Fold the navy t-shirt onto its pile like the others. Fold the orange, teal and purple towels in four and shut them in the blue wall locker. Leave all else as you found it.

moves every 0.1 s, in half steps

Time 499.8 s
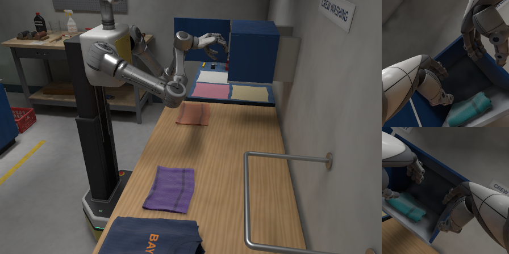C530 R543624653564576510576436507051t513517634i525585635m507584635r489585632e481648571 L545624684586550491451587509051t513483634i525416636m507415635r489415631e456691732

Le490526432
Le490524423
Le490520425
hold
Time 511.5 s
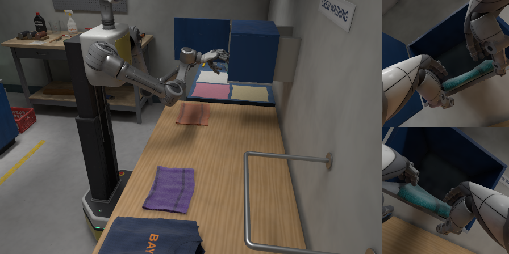C530 R551651675567574501573434486065t512510634i525591635m507591635r489592632e475659597 L554654704586547480452588499065t512490634i525409635m506408635r489408631e429704720

R510498494 L506500493e509498504
R515502491 L509506488e511498505
R515506491 L512510486e510498502
R511510490 L511514488e505500495
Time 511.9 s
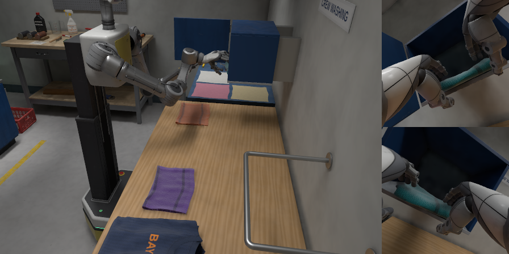C530 R554652674567574501573434486065t512510634i525591635m507591635r489592632e476659597 L557655703586547480452588499065t512490634i525409635m506408635r489408631e431704720

R508514492 L509516490e502500490
R506518493 L504518493e499502489
R503520497 L501518496e496502493
R499520498 L500520500e495502495
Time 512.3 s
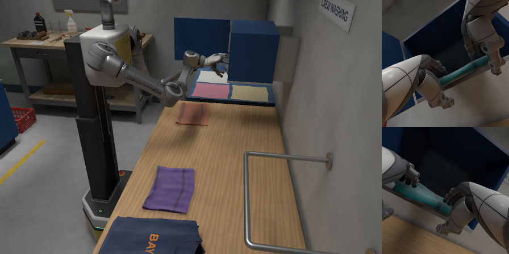C530 R556656673567574501573434486065t512510634i525591635m507592635r489592632e475660596 L559659702586547480452588499065t512490634i525409635m506408635r489408631e430704718

R497518497 L498516500
R499512498
R499504498 L499502498
Li500500501m500502501
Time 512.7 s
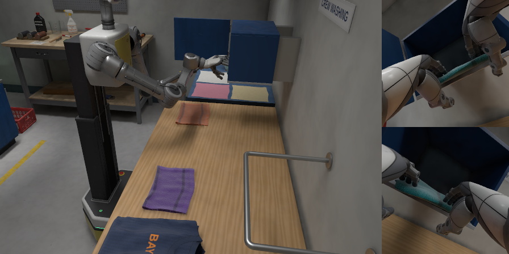C530 R556659673567574501573433486065t512510634i525592635m507592635r489592632e475661595 L559662702586546480452588499066t512490634i525408635m506407635r489407631e429704718

Rm500499501
Rt501503500i500498500r500499500 Lt500497500i500503500r500502500
R497496497t501506500i500495500m500495500r500495500 L499498498t501494501i500504500m500505500r500505500
Rt501505500 L499496498i500504500
R494496499t501504500i500495500m500495500r500495500 L498494500t501496500i500505500m500505499r500505500
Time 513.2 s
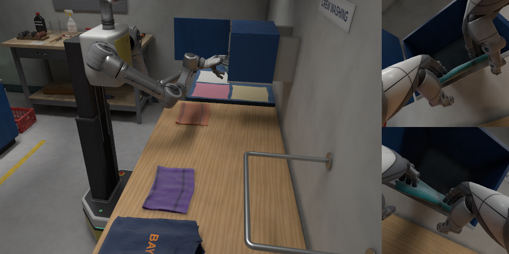C530 R556659673567574501573433486059t513515634i525590635m507590635r489589632e475661595 L559661702586546480452588499060t513485634i525410636m506409636r489410631e429704718

R494494499t501504500i500495500m500495500r500495500 L496494499t501497500m500506500r500505500
R492494498i500495500m500495500r500495500 L496492499t501497500i500505500m500505500r500505500
R492494498t501503500i500495500m500494500r500495500 L496492499t501497500i500505500m500505500r500505500
R492496498t501503500i500495500m499494500r500494500 L496494499t501497500i500505500m500506500r500505500
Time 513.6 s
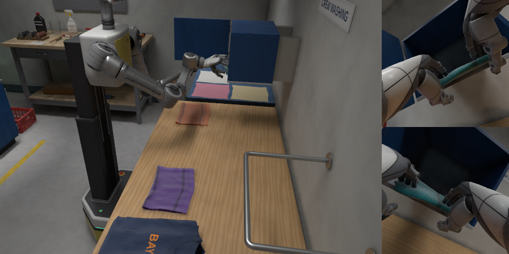C530 R555658673567574501573433486051t513519634i525586636m507586636r489583632e474661595 L558660702586547480452588499052t513482634i525414636m506413636r489414632e429704718

R494494499t501503500i500495500m499494500r500494500 L496494499t501496500i500505500m500506500r500505500
R494494499t501503500i500495500m500494499r500494499 L496492499i500506500m500506500r500505500
R492494498t501503500i500495500m500494499r500494499 L496492499t501496500i500506500m500506499r500505500
R492496498t501503500i500494500m500494500r500494500 L498494500t501496500i500506500m500506499r500506500
